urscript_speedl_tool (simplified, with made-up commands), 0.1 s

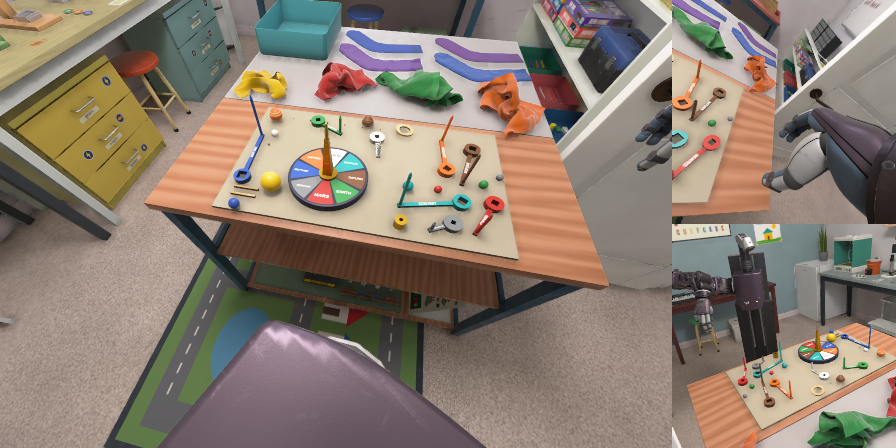R 435 243 275, 0 100 0, 59 0 80, 52, tips 13 8 105, 20 72 105, 5 74 105, -9 34 55, -18 33 50. Base. Camera 522, 0 85 53, 100 0 0

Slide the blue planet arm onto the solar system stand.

speedl(in_tool([0.000, 0.000, 0.000, 0.00, 0.00, 0.00]), a=5)
rq_move(78)
set_thumb([0.000, 0.000, 0.000])
set_index([0.000, 0.000, 0.000])
set_middle([0.000, 0.000, 0.000])
set_ring([0.000, 0.000, 0.000])
set_little([0.000, 0.000, 0.000])
set_base([0.000, 0.000, 0.00])
